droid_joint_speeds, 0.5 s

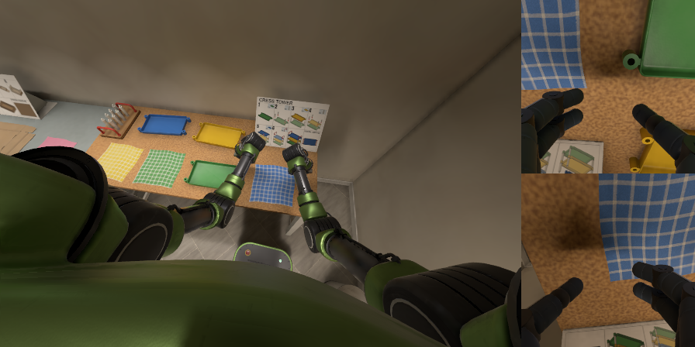R joints -23 18 72 -38 -93 -70, 582 -86 111, 16 6 -98, -9 100 5, 50, tips 0 -34 145, 12 33 147, -12 33 147. L joints -9 16 74 -40 -89 -76, 600 214 112, 17 -2 -98, -2 100 -2, 49, tips 0 34 145, 12 -33 147, -12 -33 147. Torso joints 826. Base. Camera 97 15 962, 45 10 -89, 22 -97 0

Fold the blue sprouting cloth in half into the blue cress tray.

[-0.02, -0.14, 0.16, -0.07, 0.33, -0.57, 0.60, 0.000, 0.000, 0.000, 0.000, 0.000, 0.000, 0.000, 0.000, 0.000, -0.04, -0.15, 0.17, -0.02, 0.29, -0.53, 0.60, 0.000, 0.000, 0.000, 0.000, 0.000, 0.000, 0.000, 0.000, 0.000, 0.000, 0.000, 0.000, 0.000]
